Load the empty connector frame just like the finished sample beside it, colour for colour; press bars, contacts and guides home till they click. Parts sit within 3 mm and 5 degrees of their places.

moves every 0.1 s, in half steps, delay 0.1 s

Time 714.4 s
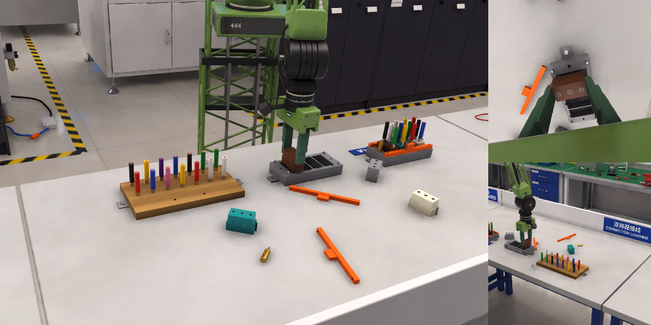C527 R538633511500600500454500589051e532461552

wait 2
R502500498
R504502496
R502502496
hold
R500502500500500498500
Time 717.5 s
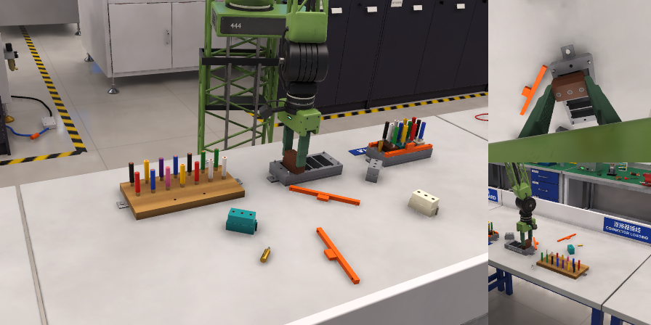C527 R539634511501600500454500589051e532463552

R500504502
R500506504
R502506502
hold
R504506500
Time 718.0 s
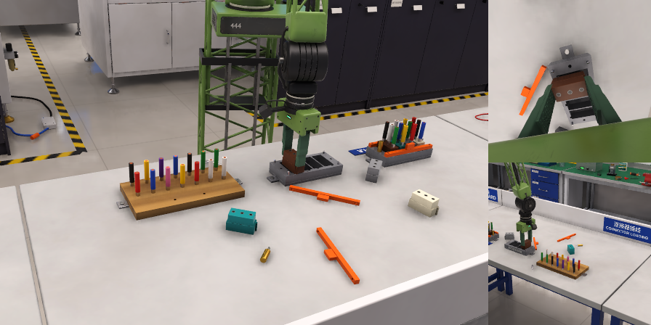C527 R539634511501600500454500589051e532463552

R506506498
R504506496
R502504494
R500506496
R498506498
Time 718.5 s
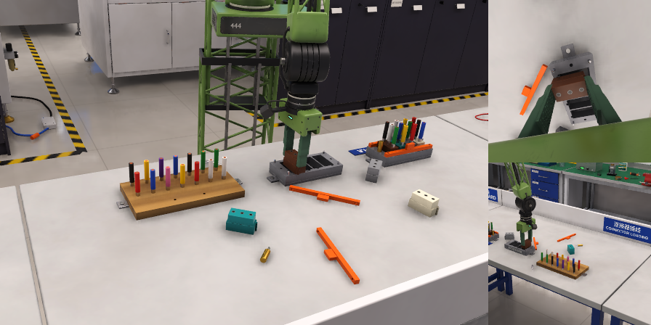C527 R539634511501600500454500589051e532463552

R494506500
hold
R494506502
R494506502
R494506504
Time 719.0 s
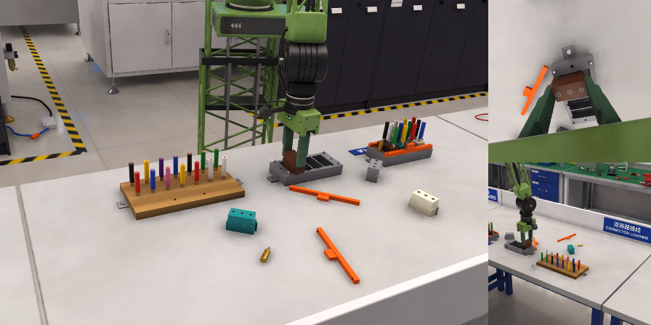C527 R539634510501600500454501589051e532463552

hold
R498504504
R500506506
hold
R502506506
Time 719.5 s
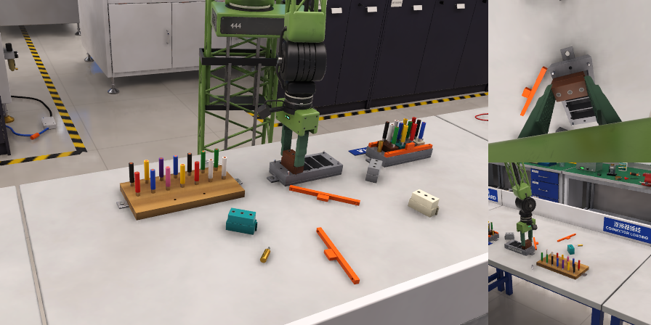C527 R538634511501600499454501589051e531462552

hold
R504506506
R506506505
hold
R508506503
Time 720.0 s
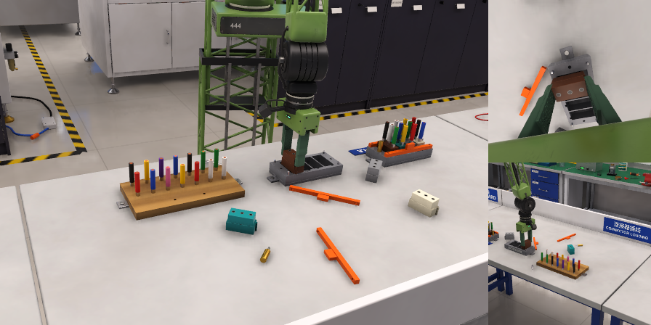C527 R538634511500600499453500589051e532462552

R508506503502500498500
R504506502502498498500
R498506496500496498500
R496506496
hold
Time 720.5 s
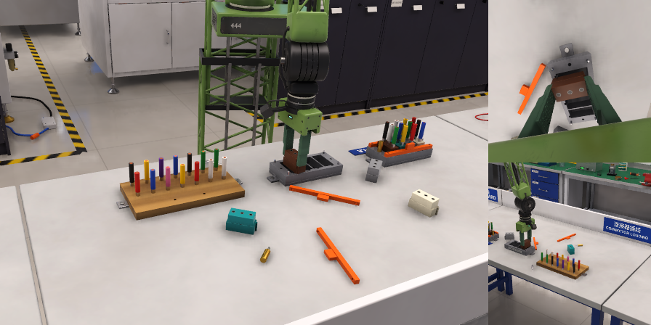C527 R539634511501600500452500588051e532463552

R498506500
R500504502500500502500
R500504500
R500506498
R502506498
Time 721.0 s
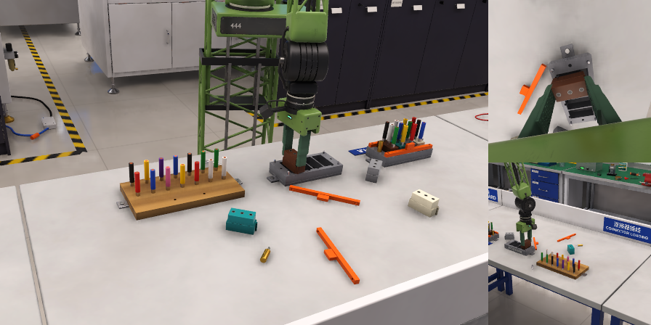C527 R539634511501600500452500588051e532463552

R504506496
hold
R502504496
R502506496
R502506496
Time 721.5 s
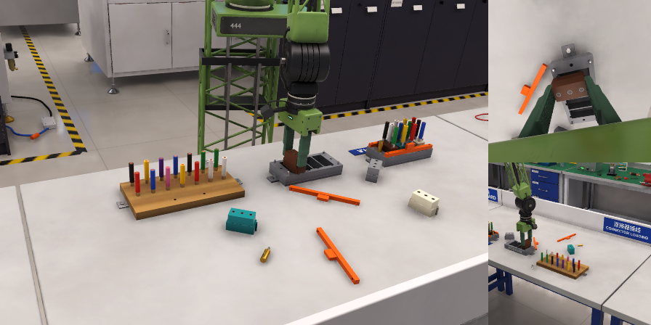C527 R539634511501600500452500588051e533463552

R500506496
hold
R498504498
R496506498
R494506498
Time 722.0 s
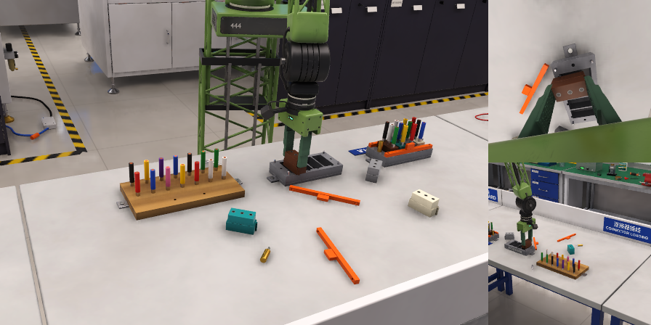C527 R539634510501600500452500588051e532463551

hold
R494506502
hold
R492504503
R490506501
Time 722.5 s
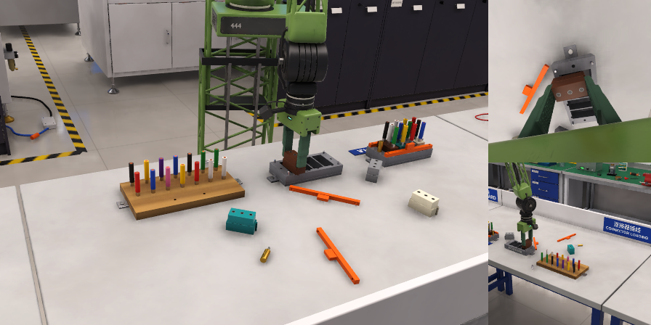C527 R539634510502600500451501587051e531463551

R490506501
R492506503
R494506502
R494506502
hold
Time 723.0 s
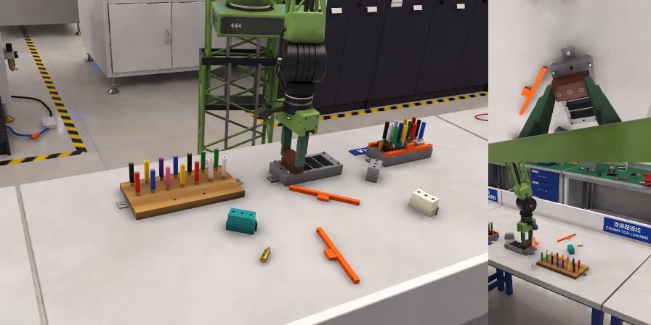C527 R538634511502600501452500588051e531463551

R494504502
R494506502
R496506502
R498506502
R500506504
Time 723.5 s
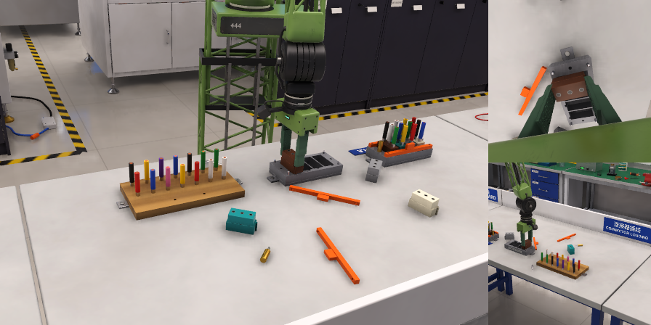C527 R538634511501600501452500588051e531463551

hold
R502504502
R504504504
R506506504
R506506502
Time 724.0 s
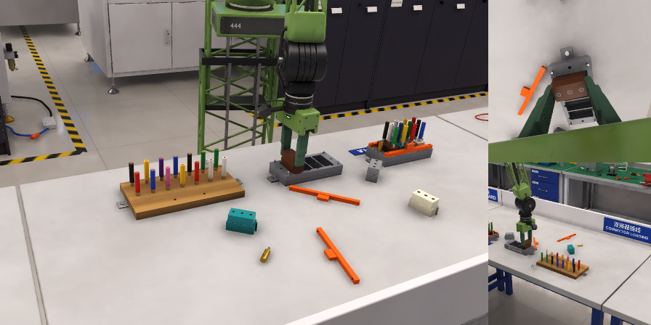C527 R538634511501600500452501588051e532462552

R506506500
R506506498
hold
R502506496
hold
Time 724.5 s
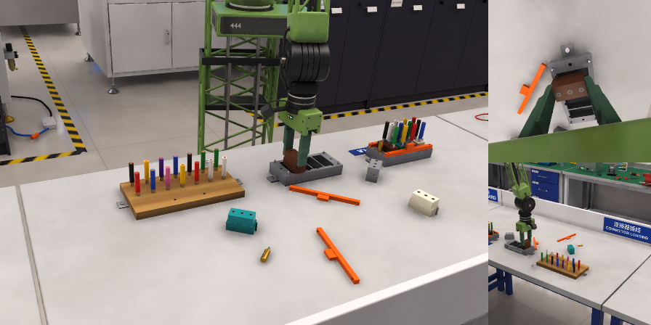C527 R539634511501600500452500588051e533463552

R502504496
hold
R500506496
hold
R498506496
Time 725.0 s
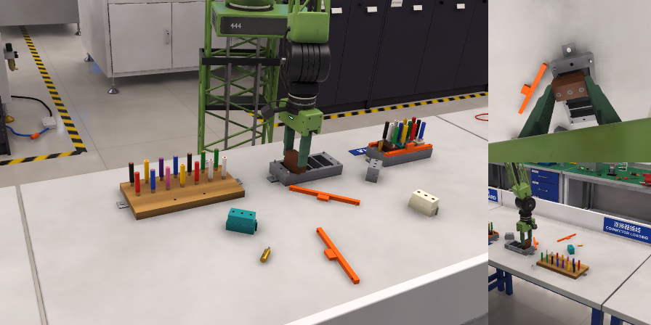C527 R540634511501600500452500588051e533463552

R498506496
R498504496
R498506498
R496506498
R494506500
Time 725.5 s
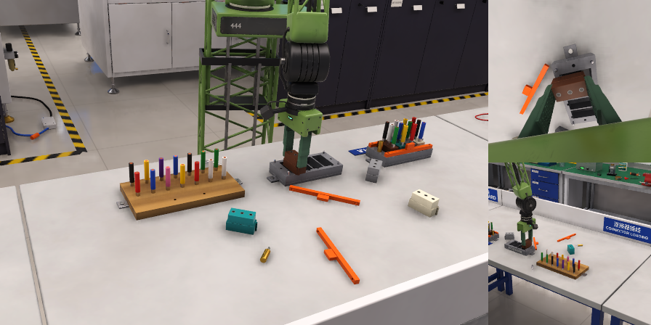C527 R539634510501600500452500587051e532463551

hold
R494506504
R492504505
R492506505
hold
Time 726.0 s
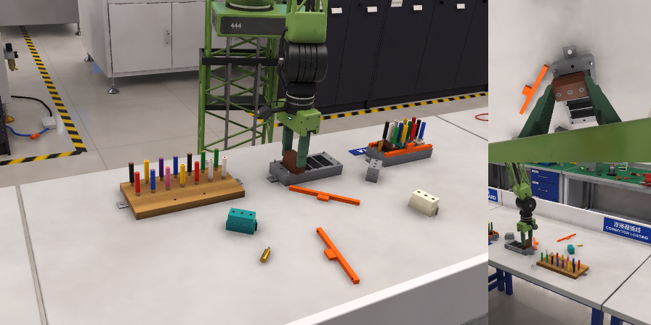C527 R539634510502600500451501587051e532463551

R494506502
R494504502
R496506502
R498506500
R502506500502502502500
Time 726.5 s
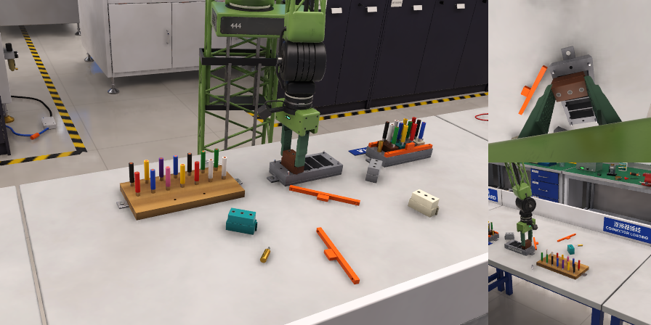C527 R538634511501600500452501588051e531463552

R502504500502504500500
R504506500500500500500
R506506500500494500500
R504506500502492500500
R502504500502498498500
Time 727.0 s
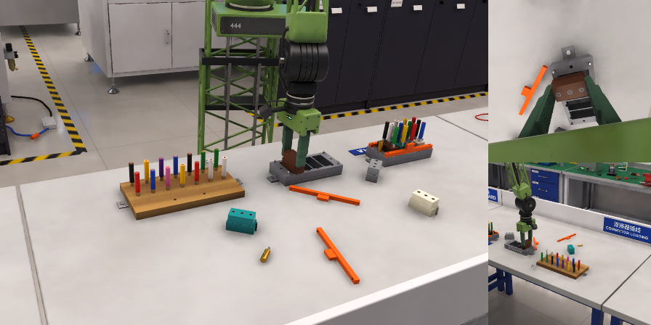C527 R539634511500600500451500587051e532463552

R500504500500506498500
R498506500500508500500
hold
R498506498500496500500
R498506498500492500500
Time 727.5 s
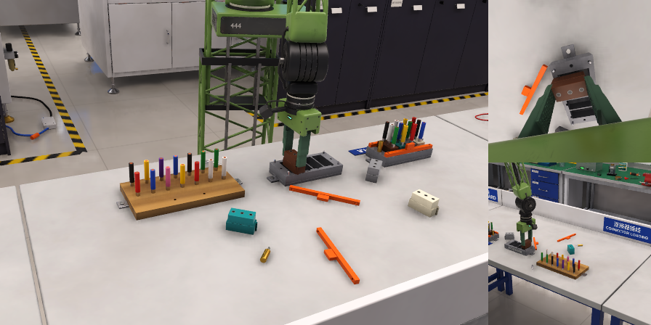C527 R539634511501600500453501588051e532463552

R496506500
R498504500502504502500
R498504500502508502500
R498506500
R498506502500498500500
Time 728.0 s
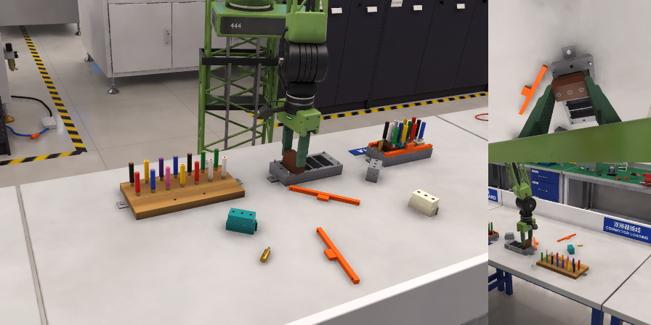C527 R539634511501600500453500588051e532463552

R498506502502494500500
hold
R500506504502502502500
R500506504502506502500
R502506504502506500500
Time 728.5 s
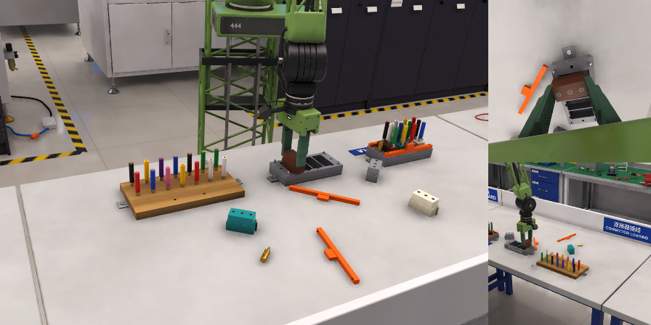C527 R539634511501600500451501587051e532463552

R502506500500500500500
R502504498500494500500
R502506496500494500500
hold
R502506496500504500500
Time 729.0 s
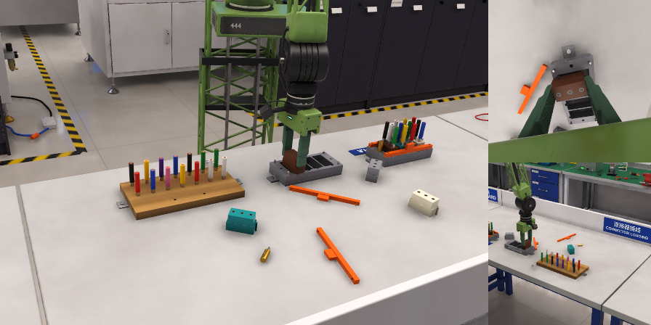C527 R539634511501600500450500587051e532463552

R500504496500508500500
R498506498500504500500
R496506498500496500500
R496506500500492500500
R494504502
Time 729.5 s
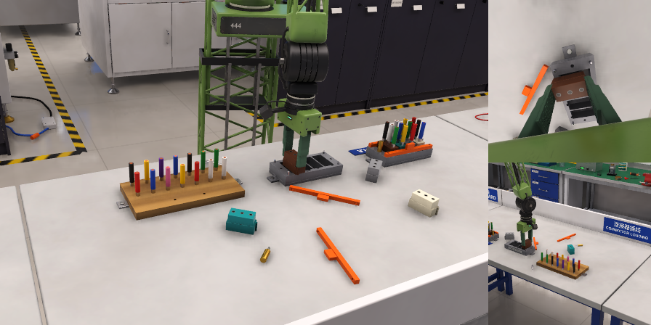C527 R539634510501600500451501587051e532463551

R494506504502504502500
R496506502502510502500
R498506502
R496506504502498500500
R496506504500492502500
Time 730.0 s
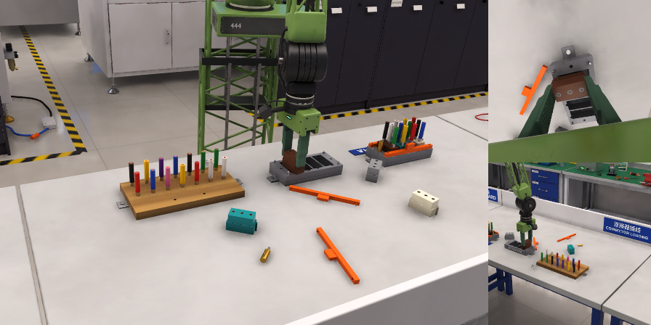C527 R539634511502600500453501588051e531463552

hold
R500504502502502502500
R504506500502508500500
hold
R504506500502500500500
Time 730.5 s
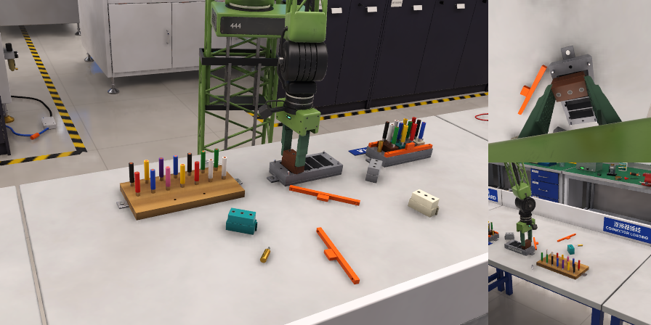C527 R538634511501600500452501588051e532463552

R504506500500494500500
R504504498500494500500
R504504496500500498500
R502506496502506498500
R500506498500506500500
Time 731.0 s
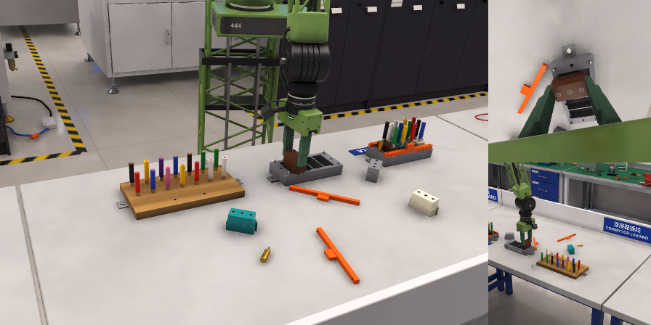C527 R539634511501600500451500587051e532463552

R498506498500500500500
R496506498500494500500
R494504496500494500500
R496506498
R496506500500506502500
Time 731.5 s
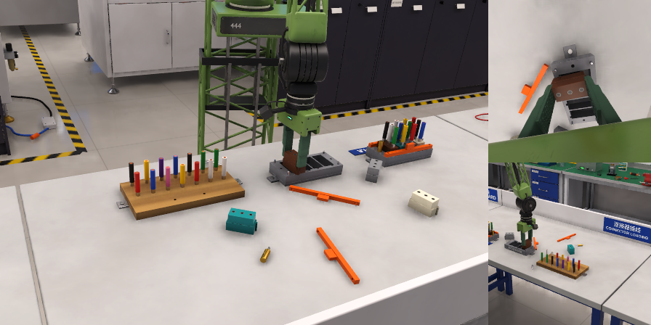C527 R539634510501600500450501587051e532463551

R496506502502508502500
R494504502
R492506503502498500500
R492506503500494502500
R496506504
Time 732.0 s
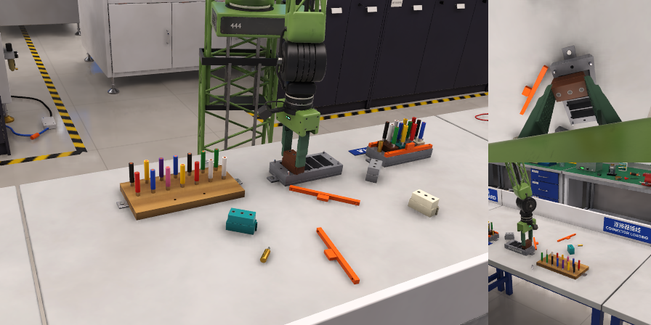C527 R538634510502600500452501588051e531463551

hold
R498504502500504500500
R498504500502508502500
R498506502502504502500
R502506502500496500500
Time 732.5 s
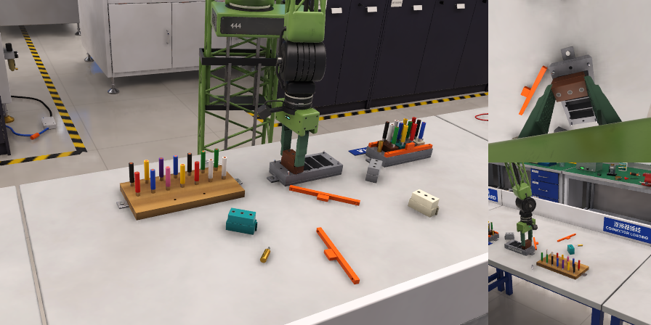C527 R538634511501600500453500588051e531463551

R502506504500492500500
R504504504502496500500
R504506504502502500500
R502506502502504500500
R502506500
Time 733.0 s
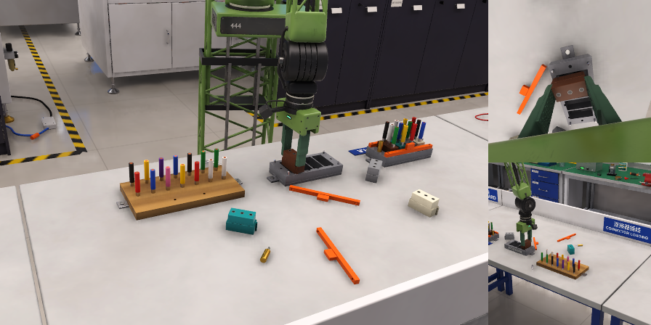C527 R539634511501600500451500587051e532462552

hold
hold
R502500498
R502498498502502500500
R500496498500504500500
R500494498500504500500
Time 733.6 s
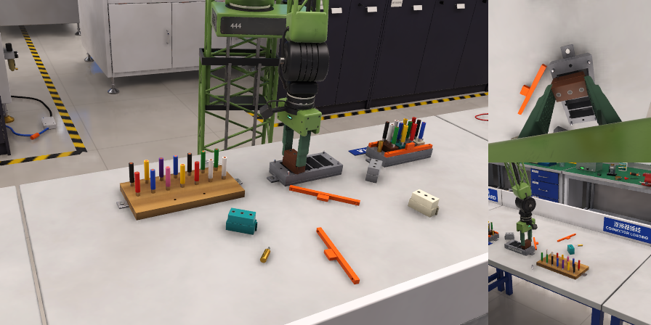C527 R539634511501600501452500588051e532463552

R500494498
hold
hold
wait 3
R498500500
hold
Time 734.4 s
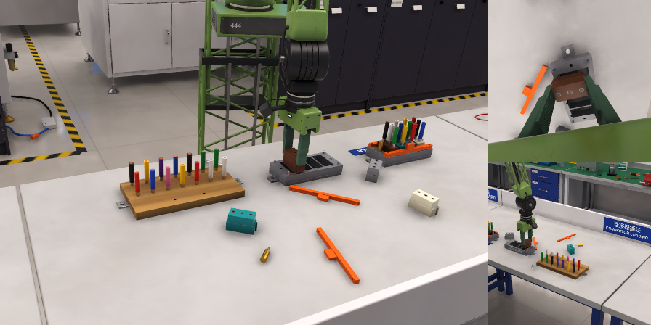C527 R539633511501600501454500589051e532462552

hold
hold
R498500504
R495500508
R495500508
R495500508
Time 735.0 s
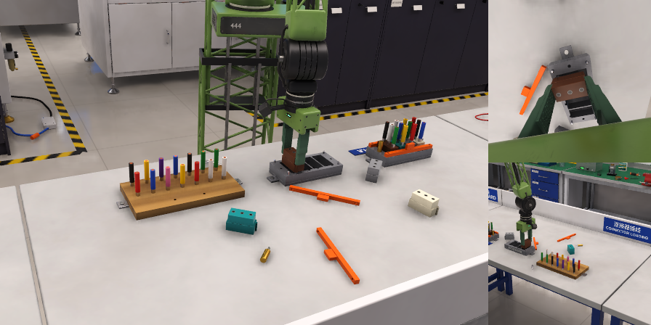C527 R538633512501600501454500589051e531462552

hold
hold
hold
R500502500
R500502500500500498500
R500504500
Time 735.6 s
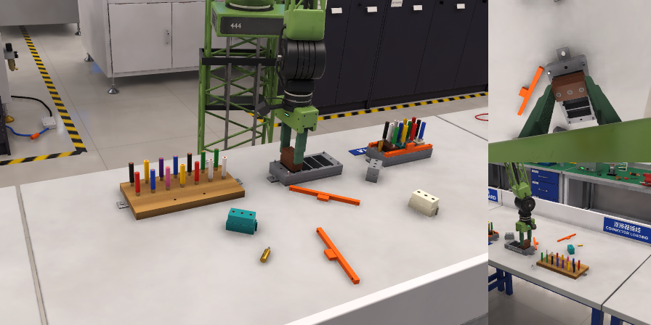C527 R537633513501600501454500589051e531462552

R500508500
R502510500
R502510500
R502510502
R502510502
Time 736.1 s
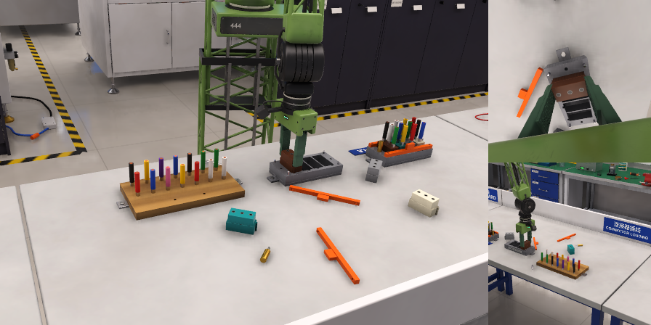C527 R537635513501600500454500589051e531463551

R502510502
R502510502
R502510502
R502510502
R502510502
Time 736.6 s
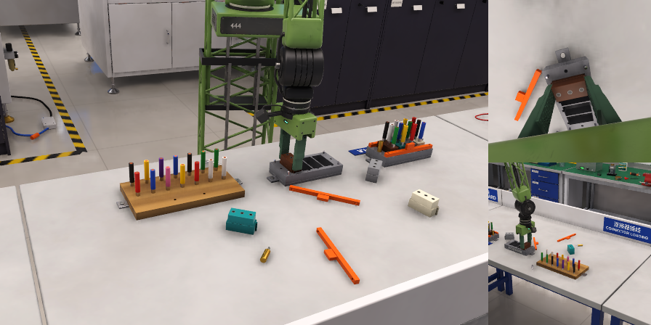C527 R537638513501600500454500589051e531465550

R502508502
hold
hold
R500500500500500500500
hold
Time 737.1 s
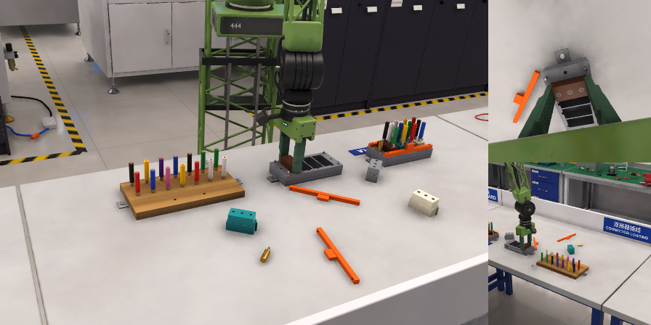C527 R537639513501600500454500589051e531466549

hold
hold
R500500500500500500511
hold
hold
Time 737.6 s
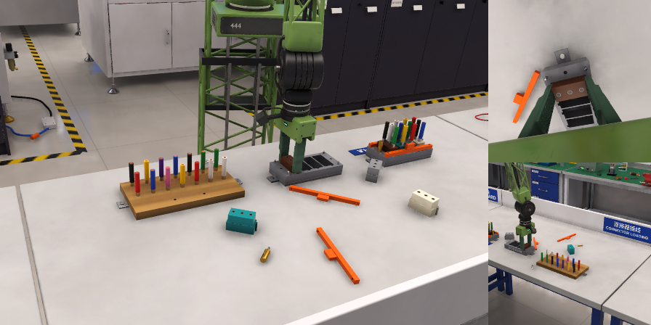C527 R537639513501600500454500589053e531466549

hold
hold
R502492500
R500480498500498498500
R493466485500492498500
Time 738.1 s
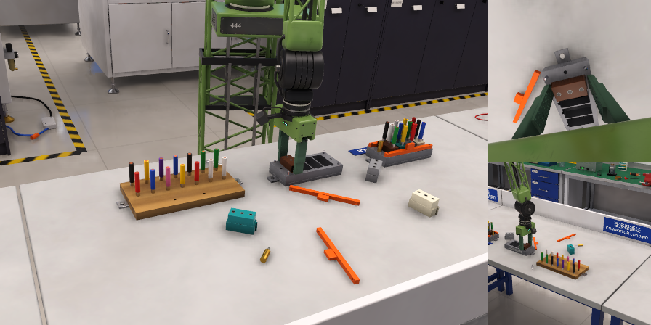C527 R537638513501600501454500589062e531466550

R483460467502486500507
R471470440500474500500
R457488417500464500500
R448500400500458500500
R445502390498454500500
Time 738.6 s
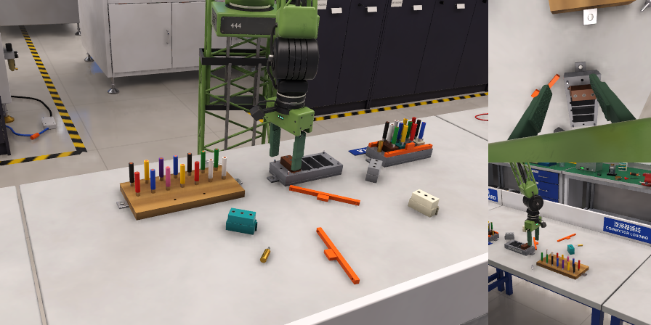C527 R531631500501600501438500578069e525464550

R445500390498452500500
R445502390498452500500
R445504392498452500500
R447502396498454500500
R457502413498464502500
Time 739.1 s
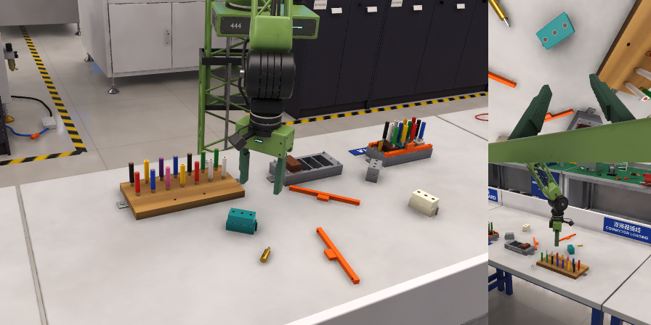C527 R515631467501600501408501539069e512481540

R467502436498474502500
R481504461498484500500
R493510483498492500500
R498512494
R500510500
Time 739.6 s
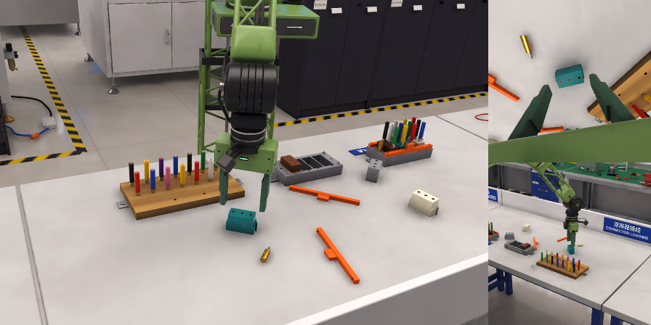C527 R509633455500600501402500521069e509489537

hold
hold
hold
R500506500
R500514500
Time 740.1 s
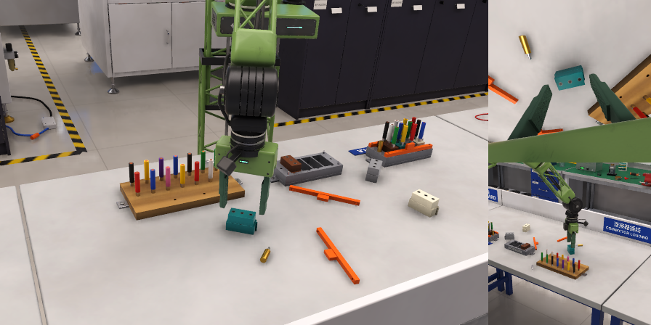C527 R509634455500600500402500521069e509490537

R500524498
R498530498498498500500
R498526500
R500514502500500500460
R500506500500500500460
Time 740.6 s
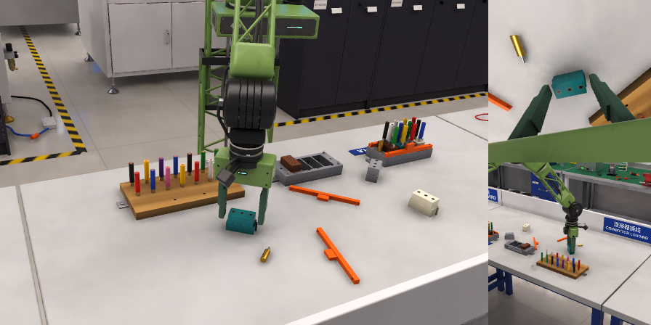C527 R508640455500600500402500521067e509494536

R500504500500500500460
R500502500500500500460
R500500500500500500490
R500500500500500500490
R500500500500500500490
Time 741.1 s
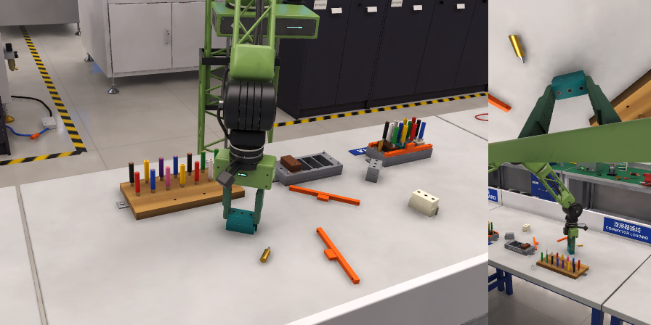C527 R508640455500600500402500521051e509494535

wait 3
R500488502
R504470506500504500500
R514440521500510500500
R523422540500516500500
R540436567500526500500
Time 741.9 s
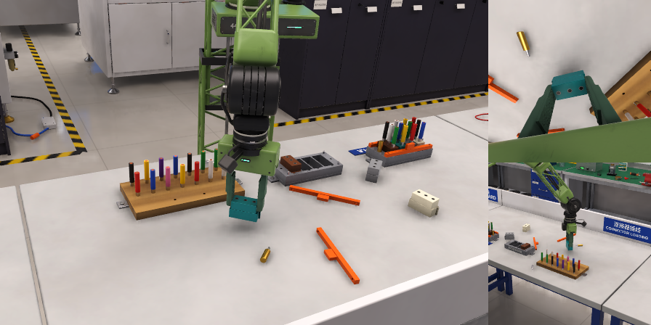C527 R511629459500600499404500528051e511482540

R553464588502536500500
R562486599502540500500
R563496605502542500500
R563500607502544500500
R563500607502544500500
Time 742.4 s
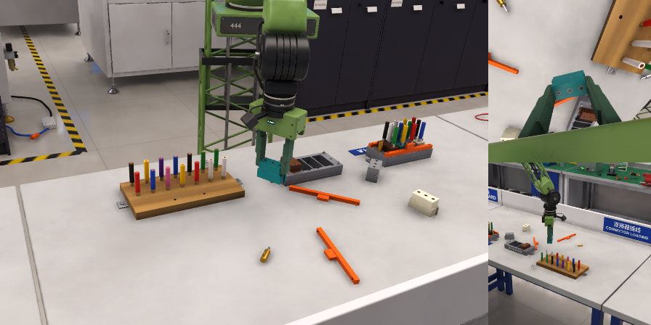C527 R527624486500600500421500561051e522464550

R565500607500544500500
R563500603500542500500
R556506592502538498500
R546512576502532498500
R530528552502522500500
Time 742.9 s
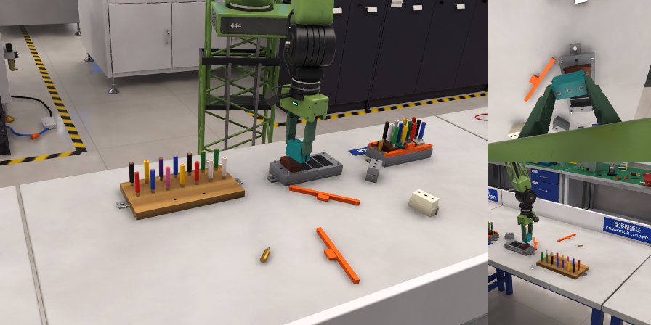C527 R541625511500600499447501585051e533456556

R516536529502512500500
R507532509
R502518502
R500508500
hold
